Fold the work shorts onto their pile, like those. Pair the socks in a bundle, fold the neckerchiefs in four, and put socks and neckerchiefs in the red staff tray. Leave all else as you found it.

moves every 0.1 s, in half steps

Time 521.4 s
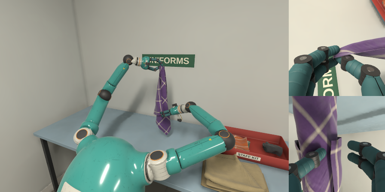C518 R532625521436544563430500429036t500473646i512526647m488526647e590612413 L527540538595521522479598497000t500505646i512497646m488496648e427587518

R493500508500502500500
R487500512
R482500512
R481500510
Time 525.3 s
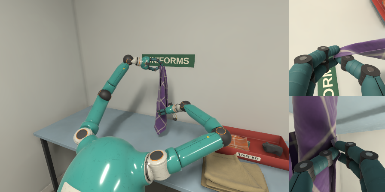C518 R525625525437544564429500430000t500494647i512505649m488506648e589611418 L527540538595521522479598497000t500505646i512497646m488496648e427587518

Rt500514493i500488494m500490495
Rt500519490i500484492m500486493
Rt500520489i500483491m500485492
Ri500484492
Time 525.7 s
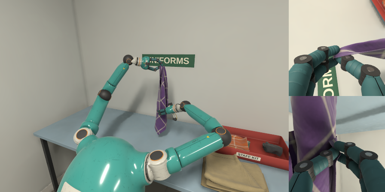C518 R525625525437544564429500430000t500495647i512503648m488505647e589611418 L527540538595521522479598497000t500505646i512497646m488496648e427587518

hold
Rm500486493
hold
hold
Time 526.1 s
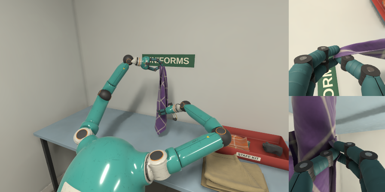C518 R525625525437544564429500430000t500496646i512503647m488505647e589611418 L527540538595521522479598497000t500505646i512497646m488496648e427587518

R511492489501502496500 L490504503499494502500
R522484476503506488500 L481508505499486504500
R533474466504510480500e500472457 L469512507496476505500
R541468462503510475500e497468452 L461516511494472509500
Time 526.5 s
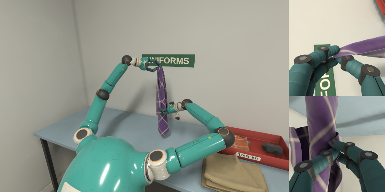C518 R530622521443548567427507433000t500496646i512503647m488505647e589608413 L524542540592523531478597493000t500505646i512497646m488496648e423587518

R543466467503510471500 L458520514494472510500
R541466477502510468500 L458520514494474510500
R538464485502508468500 L459522516492476510500
R537462487504506469500 L459522518492478510500
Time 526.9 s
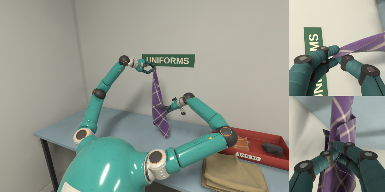C518 R540614515462558572426528438000t500496646i512502647m488505647e588603406 L513547544581533548473594482000t500504646i512496646m488496648e418585518

R537462489504506467500 L459522516494478510500
R535462492504506467500 L459522516494478510500
R531462497502506467500 L461522517492478510500
R526462499502506467500 L462526520491478512500
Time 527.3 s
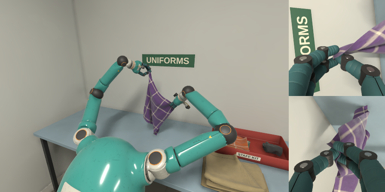C518 R547607513478563574432545442000t500496646i512502647m488505647e587599406 L505552547571540558470592474000t500504646i512496647m488497647e414584517

R521460502504506467500 L463526518493478512500
R518458503502506467500 L466528517494478510500
R515456506498506467500 L467532517490480509500
R511454511495506468500e479474543 L467536517488482508500
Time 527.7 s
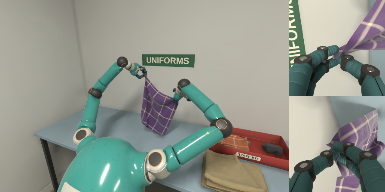C518 R552596514499566575445563445000t500496646i512501647m488505647e583594411 L496559551556550566468587462000t500504646i512495647m488497647e411583517

R510452513495506468500e478480551 L467538517488482508500
R512452513494508467500e475480553 L469540518490482509500
R512450513494508467500e470478555 L472542517490482509500
R509448516494506467500e467480556 L473542515489482506500
